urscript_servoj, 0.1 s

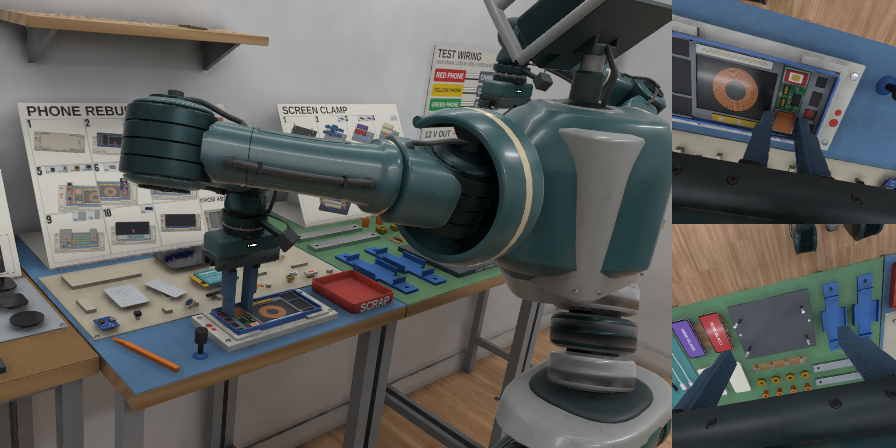R joints 126 68 -91 124 -60 108 -119, 312 -272 271, 0 0 -100, 0 100 0, 110. L joints 108 66 -123 123 -93 72 -125, 366 285 29, 0 1 -100, 0 100 1, 23. Torso joints 365. Base. Camera -346 793 460, 68 -67 -31, -67 -73 11
servoj([2.1934, 1.1900, -1.5910, 2.1647, -1.0485, 1.8899, -2.0832]) # right
rq_move(0) # right
servoj([1.8803, 1.1572, -2.1477, 2.1482, -1.6317, 1.2651, -2.1735]) # left
rq_move(201) # left
set_torso([0.365])
set_base([0.000, 0.000, 0.0000])

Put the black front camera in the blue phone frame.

servoj([1.8984, 1.1659, -2.1351, 2.1486, -1.6109, 1.2883, -2.1860]) # left
rq_move(175) # left
